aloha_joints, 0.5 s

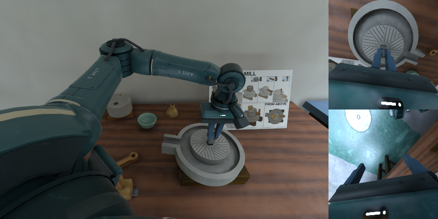R joints -7 109 26 121 -64 95 -142, 329 -351 310, 0 0 -100, 0 100 0, 110. L joints 99 41 -99 106 -84 84 -75, 445 154 177, 0 -1 -100, -66 75 -1, 13. Torso joints 400. Base. Head 42 38. Camera 93 58 540, 58 53 -62, 68 -74 0
[1.727, 0.708, -1.734, 1.842, -1.473, 1.472, -1.303, 0.12, -0.126, 1.905, 0.459, 2.109, -1.120, 1.663, -2.482, 1.00, 0.400, 0.000, 0.000, 0.000, 0.741, 0.666]

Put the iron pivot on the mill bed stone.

[1.707, 0.711, -1.746, 1.833, -1.492, 1.454, -1.305, 0.00, -0.127, 1.905, 0.458, 2.110, -1.120, 1.662, -2.482, 1.00, 0.400, 0.000, 0.000, 0.000, 0.741, 0.666]
